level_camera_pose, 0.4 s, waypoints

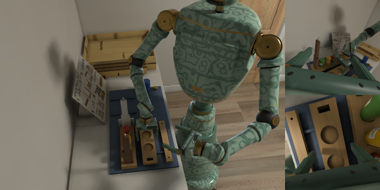R -13 1181 857, 2 97 -26, -100 0 -10, 99. L 100 920 672, -83 11 54, 55 1 84, 110. Base. Camera 1250, -2 70 72, 100 3 0
R497795464502597474400500490099 L525730418417511554555501584110 B500500500

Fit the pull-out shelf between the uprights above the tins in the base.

R497806465503597474401501489099
